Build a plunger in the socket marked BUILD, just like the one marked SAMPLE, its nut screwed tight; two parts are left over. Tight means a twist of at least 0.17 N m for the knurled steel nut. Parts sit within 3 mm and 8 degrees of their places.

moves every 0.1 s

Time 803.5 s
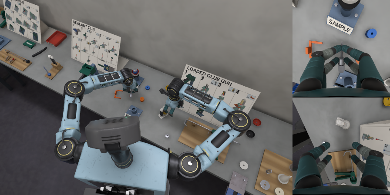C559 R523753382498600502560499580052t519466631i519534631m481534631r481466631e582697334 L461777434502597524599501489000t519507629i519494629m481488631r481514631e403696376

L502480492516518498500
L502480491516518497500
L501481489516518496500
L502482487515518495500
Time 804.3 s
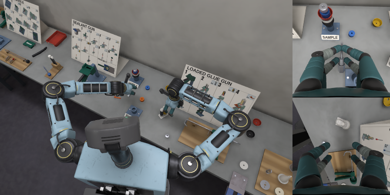C559 R523753382498600502560499580052t519466631i519534631m481534631r481466631e582697334 L462765428527582551588501453000t519507629i519494629m481488631r481514631e383687370

L502489481515515490500
L502491480515515490500
L503494479515514489500
L502496479514514488500e468532477
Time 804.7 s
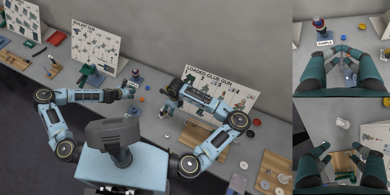C559 R523753382498600502560499580052t519466631i519534631m481534631r481466631e582697334 L463762421548566558578500437000t519507629i519494629m481488631r481514631e372693364

Re499497501 L503497479513513488500e470538474
L503498479513512488500e472553468
L502498480512511488500e476564461
L499500483512509489500e480568455
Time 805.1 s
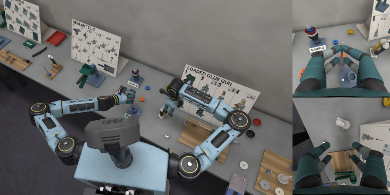C559 R523752382498600502560499580052t519466631i519534631m481534631r481466631e582696334 L465761415563552558569498427000t519507629i519494629m481488631r481514631e362709355

L496501485511508489500e487563452
L496502484512507488500e492555452
L496503483513507486500e497548453
L497504481513507484500e500541456
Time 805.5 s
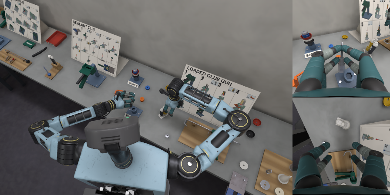C559 R523753382498600502560499580052t519466631i519534631m481534631r481466631e582696334 L465760408576533556560499420000t519507629i519494629m481488631r481514631e358727340

L497505481512507484500
L498506482512506484500
L499507482512505483500
L499509483511504483500e510523478
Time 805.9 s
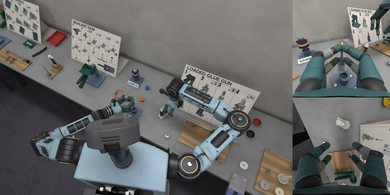C559 R523752382498600502560499580052t519466631i519534631m481534631r481466631e582696334 L464762402584511553553498415000t519507629i519494629m481488631r481514631e358737328

L499511485511504483500e510518486
L499511490509503486500e510514494
L499511494506502490500e508510499
L499508497e505505502
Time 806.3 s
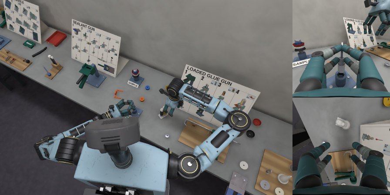C559 R523753382498600502560499580052t519466631i519534631m481534631r481466631e582696334 L464765399586493550550498413000t519507629i519494629m481488631r481514631e361742324

L500505498502500498500m500510496e502502503
Le501500503
hold
L500499499500500500500
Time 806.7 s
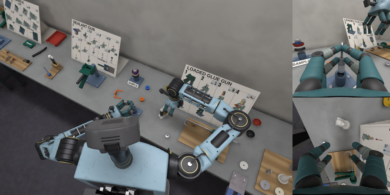C559 R523752382498600502560499580052t519466631i519534631m481534631r481466631e582696334 L464766399586491550550498413000t519507629i519494629m481488631r481514631e362743325

hold
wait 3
L500499500500501500500
L500501500500502500500
L499503501500503500500
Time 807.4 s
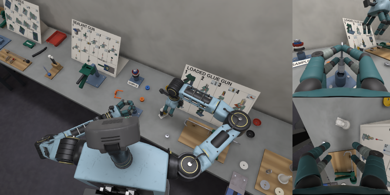C559 R523753382498600502560499580052t519466631i519534631m481534631r481466631e582696334 L464766399587492549549498413000t519507629i519494629m481488631r481514631e361742326

L499505501
L499505500e500497508
L500506499e500498507
L500506499e500498506
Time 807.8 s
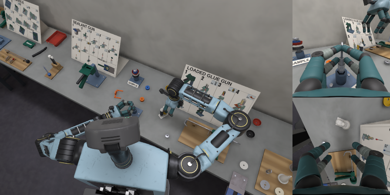C559 R523753382498600502560499580052t519466631i519534631m481534631r481466631e582696334 L463768399588492548548498412000t519507629i519494629m481488631r481514631e361741328

L500506499e501499505
L500506499e501499505
L500506499e501499505
L500506499
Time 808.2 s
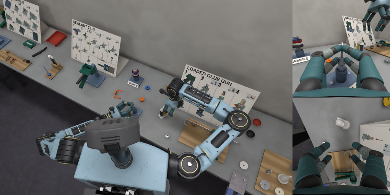C559 R523753382498600502560499580052t519466631i519534631m481534631r481466631e582696334 L463770399588492548548498412000t519507629i519494629m481488631r481514631e362741330

L500506499
L500505499
hold
hold
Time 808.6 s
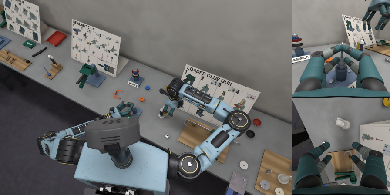C559 R523752382498600502560499580052t519466631i519534631m481534631r481466631e582696334 L463772399588491548547498412000t519507629i519494629m481488631r481514631e362742330

hold
hold
R507500497500499500500
R516499493500498500500 Lt500502500i500500499m500505497r500494497
R531498488500496500500 Lt500512502i500488502m500494500r500504500
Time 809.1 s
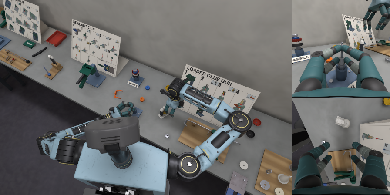C559 R524753382498600502559499580052t519466631i519534631m481534631r481466631e583697332 L463772399588491548548498412000t519507629i519494629m481488631r481514631e362742330

R543498483500495500500 Lt500520502i500479502m500485500r500513500
R554498479500494500500 Lt500519501i500479502m500483500r500515500
R561497476500494500500 L500499499m500487500r500512500
R564496474500494500500 L497499497t500505500r500506500e497495503
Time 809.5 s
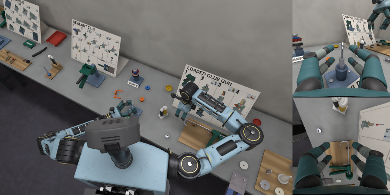C559 R541752375497600503554499584052t519466631i519534631m481534631r481466631e592697317 L463772399588492547547498412037t519528631i519474631m481473631r481527631e362742330

R565496473499493499500 L493499495i500497500m500498500e494491503
R565496473499493499500 L486498491e489486500
R565496474499493499500 L479497488
R566496474500494499500 L474493485
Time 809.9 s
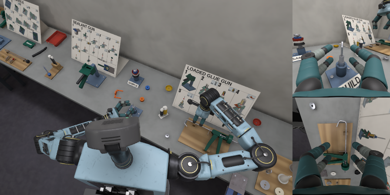C559 R562751365497600503547499588052t519466631i519534631m481534631r481466631e597698297 L459772397588492548548498412042t519529631i519471631m481471631r481529631e359738330

R566496474500494499500 L472489485499500500500t500506500i500493500m500494500r500506500
R566496476499494499500 L476487494495496500500t500509500i500491500m500491500r500509500
R567496478499494499500 L481486507489492500500
R568496481499494499500 L484486520481487499500t500504500i500495500
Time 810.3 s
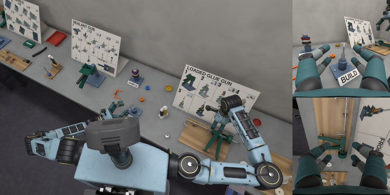C559 R584749356497600502541499591052t519466631i519534631m481534631r481466631e596698282 L451768395586495551551493414056t519537631i519464631m481464631r481536631e353730327

R569496483500493499500e497502479 L483485527475485498500
R571496487500493499500e498502489 L484487526470485497500
R570497491500493499500e500503498 L485489522468486496500
R562497498500495499500 L490492514471489495500
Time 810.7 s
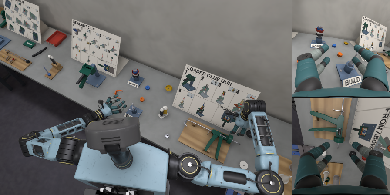C559 R607748351496600502533499594052t519466631i519534631m481534631r481466631e595699276 L446764405576513564564468431059t519538631i519462631m481462631r481538631e350726325

R553497503500496499500 L496493507475493494500e497493499
R545498507500496499500 L498495503478496494500e494477515
R545501512500495499500 L499495502476496494500e492463526
R548506517500495498500 L499497501473496493500e494461527
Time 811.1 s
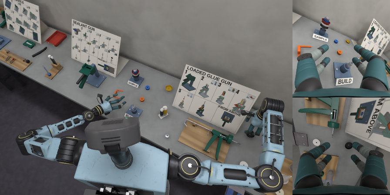C559 R624748352496600501528500596052t519466631i519534631m481534631r481466631e596698282 L446763408573527563566447447059t519538631i519462631m481462631r481538631e349721327

R546515517500495498500 L501496498472498492500
R535528514501495498500 L504495496473499491500
R524538510501495498500 L507493494474501490500
R514546506501495499500 L510491491474503489500
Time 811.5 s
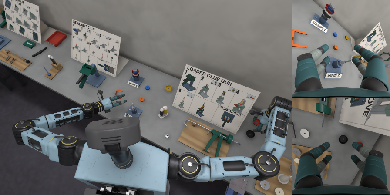C559 R637756357496600501523500597052t519466631i519534631m481534631r481466631e597699293 L448762407575539554561428468059t519538631i519462631m481462631r481538631e349710335

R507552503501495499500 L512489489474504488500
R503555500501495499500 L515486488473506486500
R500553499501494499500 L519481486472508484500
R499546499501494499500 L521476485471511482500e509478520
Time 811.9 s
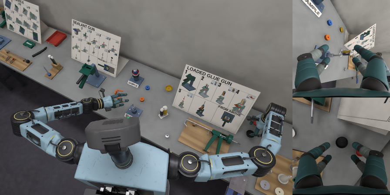C559 R639774357496600501517500599052t519466631i519534631m481534631r481466631e596702297 L453757402584542536548413489059t519538631i519462631m481462631r481538631e351700341

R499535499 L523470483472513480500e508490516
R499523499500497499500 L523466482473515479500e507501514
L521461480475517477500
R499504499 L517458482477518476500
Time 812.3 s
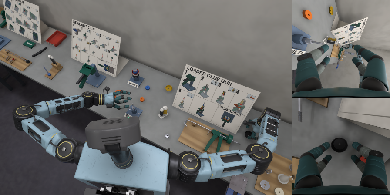C559 R639784357497600501513500599052t519466631i519534631m481534631r481466631e596704300 L461747396595529510528405514059t519538631i519462631m481462631r481538631e354697346

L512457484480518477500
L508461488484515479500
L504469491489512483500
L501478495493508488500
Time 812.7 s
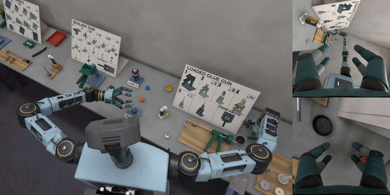C559 R639784357497600501512500599052t519466631i519534631m481534631r481466631e596704300 L464733390599507488510405531059t519538631i519462631m481462631r481538631e356699349

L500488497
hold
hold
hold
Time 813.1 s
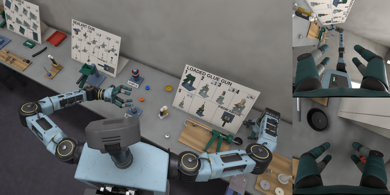C559 R639784357497600501512500599052t519466631i519534631m481534631r481466631e596704300 L465730390599501484506406533059t519538631i519462631m481462631r481538631e357699350

L499499499
Rt500498500i500502500m500502500r500498500
R496497496500501500500
R493494492
R487490486501503500500
R481487481501504500500
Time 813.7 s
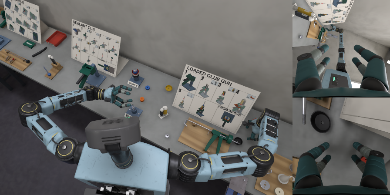C559 R637783355497600501514499599055t519464631i519536631m481535631r481464631e596703296 L465730390599501484506406533059t519538631i519462631m481462631r481538631e357699350

R475486478500505500500
R471487477500505500500
R468490481500505501500
R468494485500504501500
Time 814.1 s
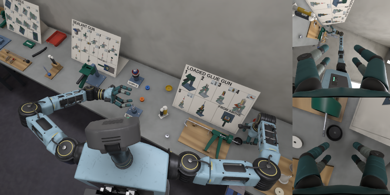C559 R628779349498600502519499598056t519464631i519536631m481535631r481464631e596700284 L465730390599501484506406533059t519538631i519462631m481462631r481538631e357699350

R472498489500504501500
R478501493
R486501496
hold
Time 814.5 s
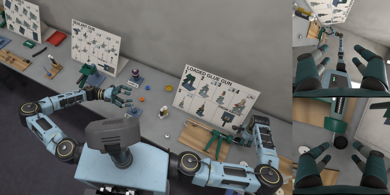C559 R620779346498600502523499597056t519464631i519536631m481535631r481464631e596699279 L465730390599501484506406533059t519538631i519462631m481462631r481538631e357699350

R497500499
hold
hold
R499502499
R499506499
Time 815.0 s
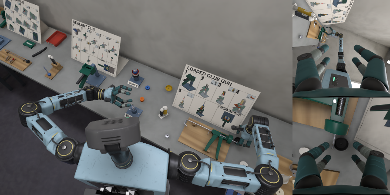C559 R620779346497600502523499597056t519464631i519536631m481535631r481464631e596699279 L465730390599501485506406533059t519538631i519462631m481462631r481538631e357699350

R498511499
R498515499
R498516499
R498517499
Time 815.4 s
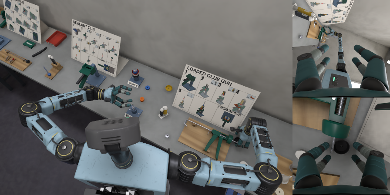C559 R619784346497600502523499597056t519464631i519536631m481535631r481464631e596699280 L465730390599501485506406533059t519538631i519462631m481462631r481538631e357699350

R499516499
R499515499
R499511500
R499508499
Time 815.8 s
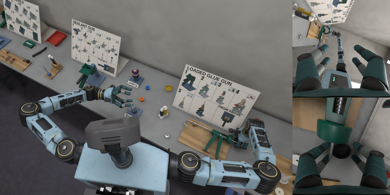C559 R619789346497600502523499597056t519464631i519536631m481535631r481464631e596700282 L465730390599501485506406533059t519538631i519462631m481462631r481538631e357699350

hold
hold
hold
Rt500506500i500494500m500494500r500506500
Rt500512500i500488500m500488500r500512500
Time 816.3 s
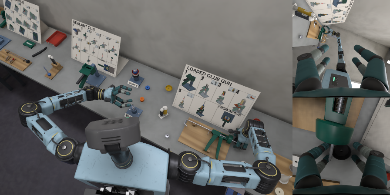C559 R619790346497600502523499597054t519465631i519535631m481535631r481465631e596700283 L465730390599501485506406533059t519538631i519462631m481462631r481538631e357699350

Rt500512500i500488500m500488500r500512500
Rt500512500i500487500m500488500r500512500
Rt500511500i500488500m500488500r500512500
Rt500503499i500495499m500496499r500504499
